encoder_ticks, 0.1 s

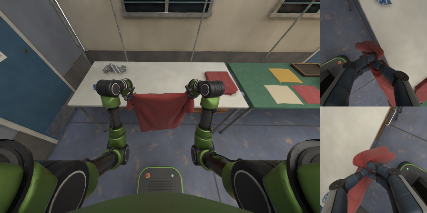R joints 0 15 133 18 -94 154, 562 -197 1113, 33 -4 -94, -81 -53 -26, 0, tips 0 -18 142, 12 -6 143, -12 -7 143. L joints 0 16 132 18 -94 154, 564 194 1113, 33 4 -94, 81 -53 25, 0, tips 0 6 144, 12 -5 148, -12 -12 144. Torso joints 645. Base. Head 0 55. Camera 106 0 1640, 57 0 -82, 0 -100 0
2054,2221,3561,2254,983,3800,0,0,-18,142,12,-6,143,-12,-7,143,2049,2227,3555,2255,980,3797,0,0,6,144,12,-5,148,-12,-12,144,645,0,0,2048,2048,2674

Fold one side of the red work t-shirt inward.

2053,2215,3559,2254,990,3797,0,0,5,131,12,-22,132,-12,-24,131,2049,2222,3552,2254,987,3795,0,0,-7,138,12,12,140,-12,-10,143,619,0,0,2048,2048,2672
